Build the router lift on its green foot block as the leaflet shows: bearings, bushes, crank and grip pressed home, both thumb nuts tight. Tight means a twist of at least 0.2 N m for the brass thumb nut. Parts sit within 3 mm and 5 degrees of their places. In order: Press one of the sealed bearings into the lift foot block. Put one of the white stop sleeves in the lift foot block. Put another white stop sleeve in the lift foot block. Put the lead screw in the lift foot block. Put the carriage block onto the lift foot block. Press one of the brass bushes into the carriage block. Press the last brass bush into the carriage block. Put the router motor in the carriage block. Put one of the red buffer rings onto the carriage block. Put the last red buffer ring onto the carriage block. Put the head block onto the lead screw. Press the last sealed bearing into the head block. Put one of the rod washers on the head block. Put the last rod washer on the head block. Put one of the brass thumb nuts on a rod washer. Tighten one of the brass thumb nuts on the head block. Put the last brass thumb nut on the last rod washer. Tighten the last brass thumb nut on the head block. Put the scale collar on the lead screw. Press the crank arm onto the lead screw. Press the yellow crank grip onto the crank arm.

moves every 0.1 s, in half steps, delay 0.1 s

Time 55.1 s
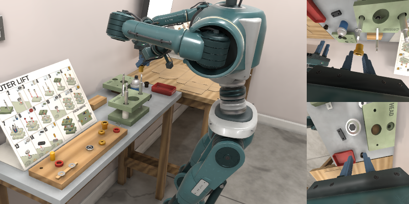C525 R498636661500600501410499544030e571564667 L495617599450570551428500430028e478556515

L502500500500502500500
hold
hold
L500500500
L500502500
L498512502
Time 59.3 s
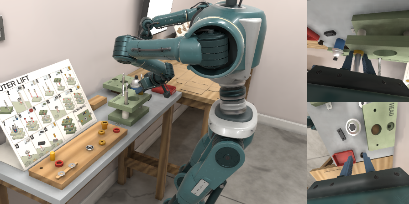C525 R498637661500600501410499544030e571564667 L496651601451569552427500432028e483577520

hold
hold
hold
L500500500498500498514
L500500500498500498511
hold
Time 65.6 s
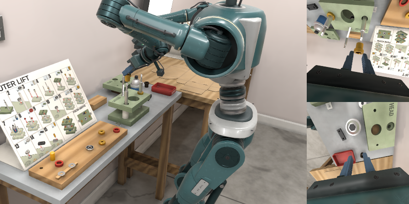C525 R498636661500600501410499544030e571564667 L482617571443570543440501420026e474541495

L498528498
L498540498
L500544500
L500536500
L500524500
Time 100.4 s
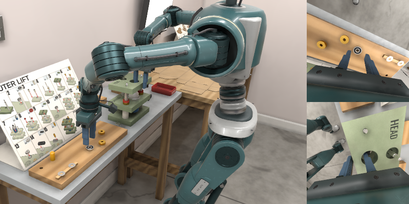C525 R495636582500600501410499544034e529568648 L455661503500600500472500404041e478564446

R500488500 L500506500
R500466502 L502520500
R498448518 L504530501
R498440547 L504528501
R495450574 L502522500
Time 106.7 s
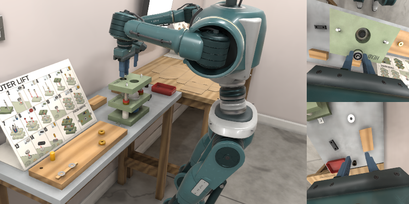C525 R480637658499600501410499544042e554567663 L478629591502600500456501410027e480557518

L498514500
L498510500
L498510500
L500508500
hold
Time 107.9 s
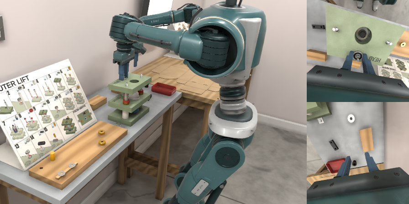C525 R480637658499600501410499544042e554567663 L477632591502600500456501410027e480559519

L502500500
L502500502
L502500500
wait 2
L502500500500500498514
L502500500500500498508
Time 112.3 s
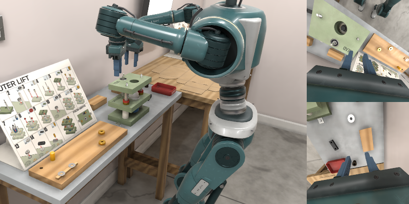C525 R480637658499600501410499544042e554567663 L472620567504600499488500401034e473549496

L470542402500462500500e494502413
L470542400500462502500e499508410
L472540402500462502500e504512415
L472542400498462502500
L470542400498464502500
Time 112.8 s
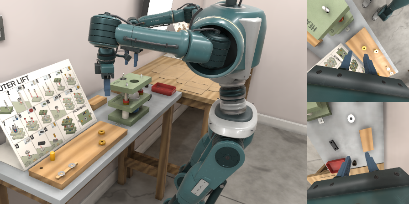C525 R480637658499600501410499544042e554566663 L465631540503600501524500403034e471551472

L470540400500466502500
L472542400500468502500
L472542402498472502500
L470544400498474502500e526512436
L470544400500476502500
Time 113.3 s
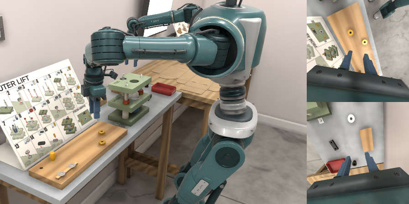C525 R480637658499600501410499544042e554567663 L457642514502600500551500414034e476556451

L472544400500476500500
L472544402500476500500
L471542404498478502500
L473544402498478502500
L476540411500480502500
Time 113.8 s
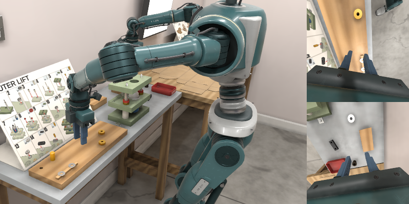C525 R480637658499600501410499544042e554566663 L449654488501600500568499427034e484560436

L480530428500484502500
L486520452500490502500
L493510476500494500500
hold
hold
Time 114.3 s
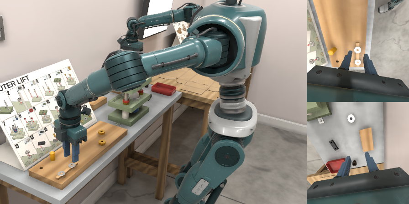C525 R480637658499600501410499544042e554566663 L445660474500600500576500435034e489564430

hold
L501514504
L503526507
L503530505
L500528502500500502500
L500522500
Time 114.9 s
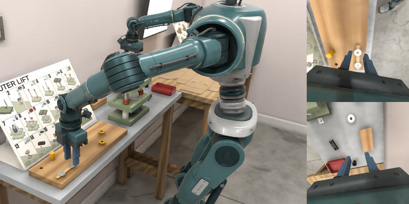C525 R480637658499600501410499544042e554566663 L446665475500600500576500435034e488566432

L500518500
hold
hold
hold
L500500500500500500466
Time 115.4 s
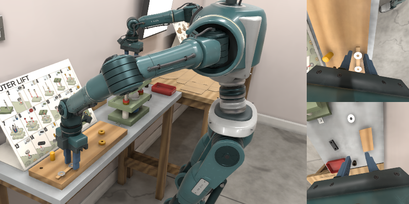C525 R480637658499600501410499544042e554566663 L445668475499600500576500435034e487567433

hold
hold
hold
hold
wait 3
L502478502500502500500
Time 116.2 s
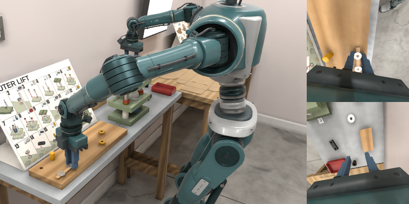C525 R480637658499600501410499544042e554566663 L445668475499600500576500435022e487567433

L506454511500504500500
L518442539500512500500
L533446566498522498500
L542450584498528500500
L545452589500528500500e475476530
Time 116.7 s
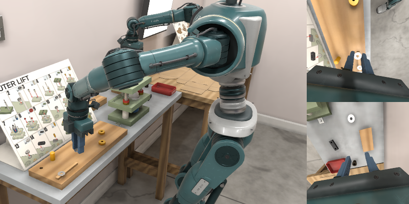C525 R480637658499600501410499544042e554566663 L450656485500600499568500427022e487563432

L545454589500528498500
L545456589500528498500
L544456591500528500500
L544458591500526500500
L544458593500524498500
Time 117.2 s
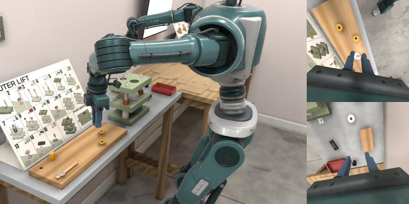C525 R480637658499600501410499544042e554566663 L462644509499600499546500411022e480558442

L542460593500522498500e469478571
L541460595500522500500
L543462597500520500500
L543464595500520500500
L541462595502520500500
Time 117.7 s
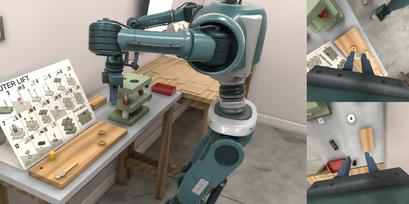C525 R480638658499600501410499544042e554565663 L474634534499600499528499404022e473553461

L541462595502518500500
L541466595500518498500e497484591
L539472598500518500500e504484599
L538478600500518500500
L538484602502518500500
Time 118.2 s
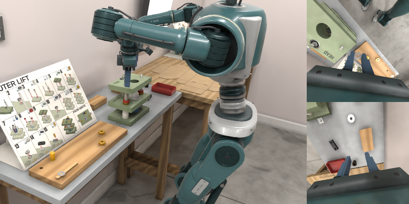C525 R480637658499600501410499544042e554566663 L485625559499600499511499401022e471549486

L537492604502518500500
L533500605502516500500
L532506603500516500500
L532508603500516500500
L529508594502514500500
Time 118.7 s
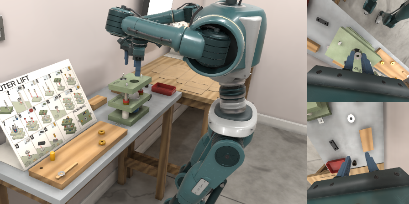C525 R480637658499600501410499544042e554566663 L494624587500600499495499400022e478552513

L521514568502510500500
L510518539
L501512516502502500500
L499504506
hold
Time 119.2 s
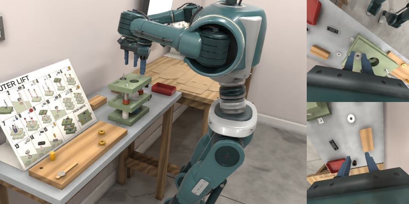C525 R480637658499600501410499544042e554566663 L498627600500600500488500401022e486557527

hold
L496504497
L497506495
hold
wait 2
L498504500
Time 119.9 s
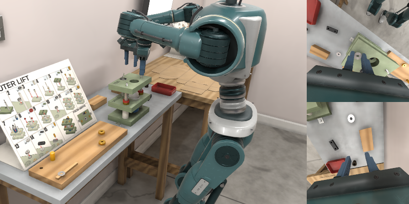C525 R480637658499600501410499544042e554566663 L498628599500600500489500401022e486557527

L498508500
L500512502
L502512502
L500512500
L500512500
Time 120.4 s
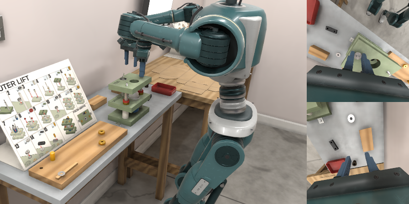C525 R480637658499600501410499544042e554566663 L498630599500600500488500401022e486558527

hold
L500502500
hold
hold
L500500500500500500515
L500500500500500500512
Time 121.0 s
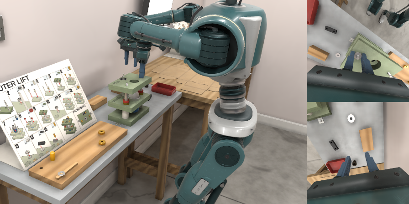C525 R480637658499600501410499544042e554566663 L498631599500600500489500401022e486559527

hold
hold
L498488500
L498464500500498500500
L492444490500490500500
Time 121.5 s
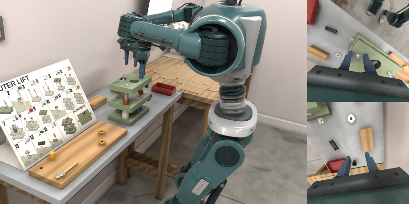C525 R480637658499600501410499544042e554566663 L497631599500600500489500401034e486559527

L479436473500480500500
L466454446500474500500
L458488420500474500500
L453512404500474500500
L450520398500476500500e461494404
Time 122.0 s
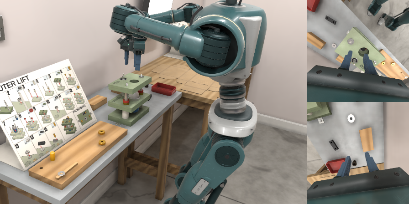C525 R480637658499600501410499544042e554566663 L491619589499600500506500400034e479551516

L452520400498476498500e470492408
L452520400498476498500
L452520400500476500500
L452520398500476500500
L452520398498476500500
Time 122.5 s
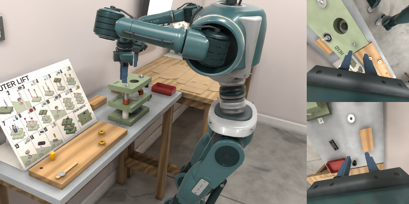C525 R480637658499600501410499544042e554566663 L478624562500600500528500404034e471550490

L453520400498476500500
L452522398500476500500
L454524398500478500500
L456526399498480500500
L458530399498482500500e523510421
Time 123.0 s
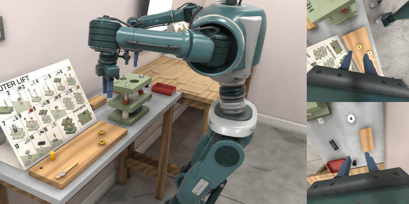C525 R480637658499600501410499544042e554566663 L465630535500600501549501413034e472553463

L460534400500482500500e525510428
L462538400500484500500e529514430
L464542400500486500500e529518439
L466546401500488500500
L465544403500488502500
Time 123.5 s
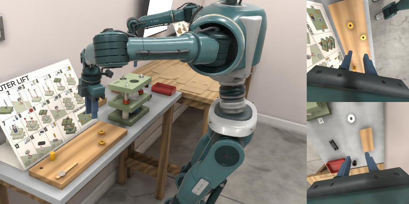C525 R480638658499600501410499544042e554566663 L455640508500600500562500421034e479556443

L466546401498488502500
L464544400500488502500
L466546401500488500500
L467544403500488500500
L469542406500488500500
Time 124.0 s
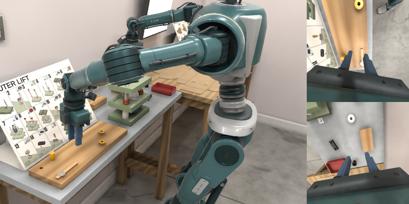C525 R480637658499600501410499544042e554565663 L445652482500600500570500429034e488561431

L472536419500490500500
L480528441498492502500
L487516467
L495506485500498500500
L499500496
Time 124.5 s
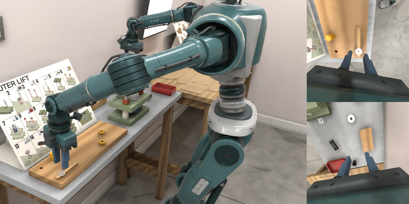C525 R480637658499600501410499544042e554565663 L439661464500600500576500434034e491565428

hold
hold
hold
L502512502
L505526503
L504530501500498502500
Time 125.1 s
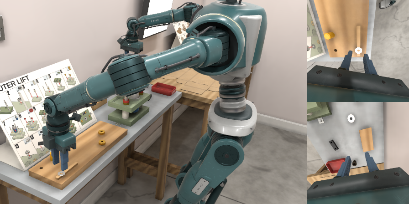C525 R480637658499600501410499544042e554565663 L439661463500600500576500435034e491566428

L502526500
L500522500500500500500
L500518500
L500510500
hold
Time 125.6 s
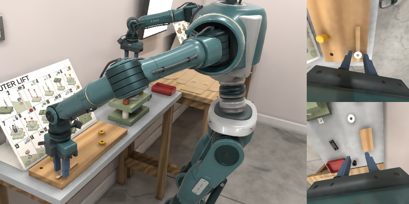C525 R480637658499600501410499544042e554565663 L440668463500600500576500435034e490568430

hold
L498500500500500500466
hold
L500500502
hold
hold
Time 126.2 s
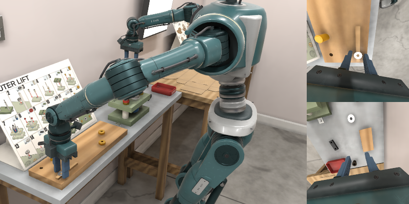C525 R480637658499600501410499544042e554565663 L440669463500600500576500435034e489569430

hold
hold
hold
hold
hold
L502476502
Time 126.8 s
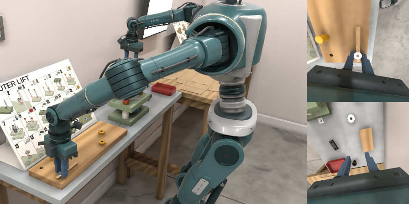C525 R480637658499600501410499544042e554565663 L440669464500600500576500435022e489569430

L503452513
L509440543500502500500
L517444575500506500500
L521448596500508500500
L522452601500508498500e471478533
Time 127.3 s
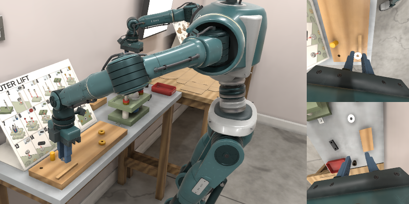C525 R480637658499600501410499544042e554565663 L442657472499600500575501434022e490564429

L524454601500510498500
L528456600500514500500
L532458599500518500500
L532458599500522500500
L534458599500524500500
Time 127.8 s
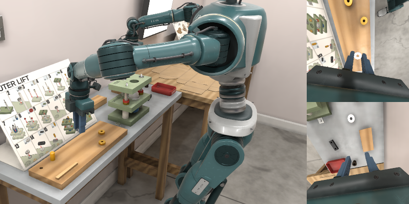C525 R480637658499600501410499544042e554565663 L449645499499600500567500425022e482560439

L536458600500524500500
L538458602500526498500e469480571
L537460598500526498500
L536458600500526500500
L538460600500524500500
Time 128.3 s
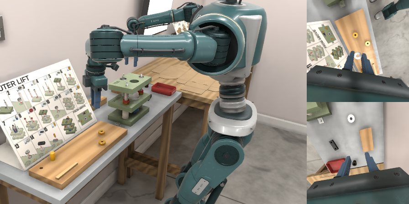C525 R480637658499600501410499544042e554565663 L458634525499600500548500412022e474555456

L538462600500524500500
L543466599500522500500
L549476596502518500500e494488587
L558488596502512500500e500490590
L561498590500508500500
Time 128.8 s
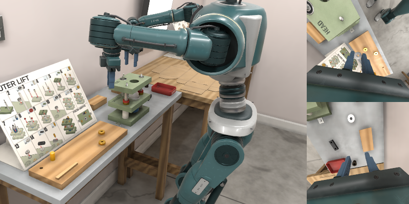C525 R480637658499600501410499544042e554565663 L469625551499600500528500404022e470552479

L560504584500506500500
L546512561
L527518536502502498500
L511512515
L503504505
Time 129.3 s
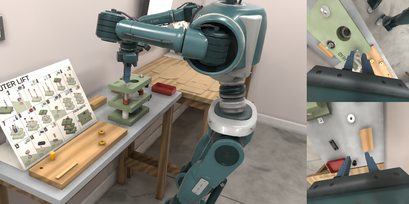C525 R480637658499600501410499544042e554565663 L483626570500600500524500403022e472553498

hold
hold
L498504498
L499506496
hold
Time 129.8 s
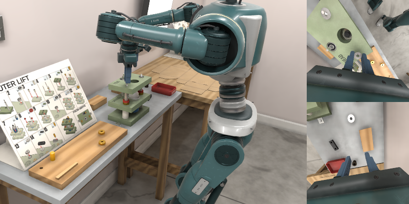C525 R480637658499600501410499544042e554565663 L483627570500600500524500403022e472554498

L500502498
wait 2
L500504500
L500508500
L500510500
L500512500
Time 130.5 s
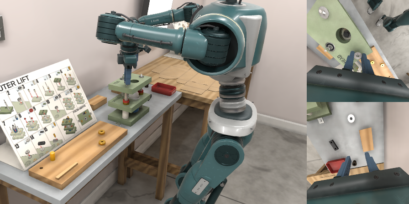C525 R480637658499600501410499544042e554565663 L483629570500600500524500403022e472555498

L500512500
L500512500
hold
hold
hold
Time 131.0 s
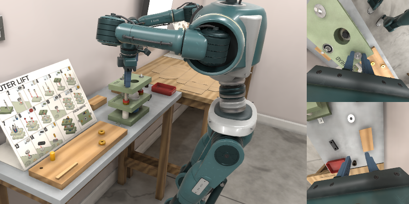C525 R480637658499600501410499544042e554565663 L483631570500600500524500403022e472556498

L500502500500500502514
L500502500500500500512
L500502500500500500500
hold
L500490500
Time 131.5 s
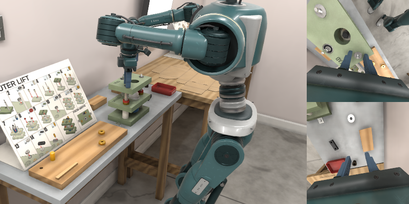C525 R480637658499600501410499544042e554565663 L483631570500600500524500403034e472556498

L500470498500498500500
L499452487500490500500
L494446470500480500500
L489472453500472500500
L483516435500468500500
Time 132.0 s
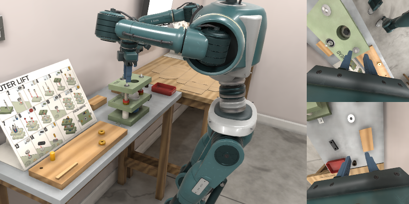C525 R480637658499600501410499544042e554565663 L482623567499600500531501405034e472552495

L480552422500468500503
L478562420500468498500
L476562419500466500500
L476560421500466500500e503520435
L476562421500468500500
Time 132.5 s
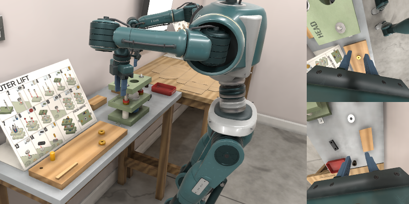C525 R480637658499600501410499544042e554565663 L477634547499600500558501418037e470556476

L475562423500470500500
L474564421498468500500
L471562422500468500500
L471560424500470500500
L472556431500474500500
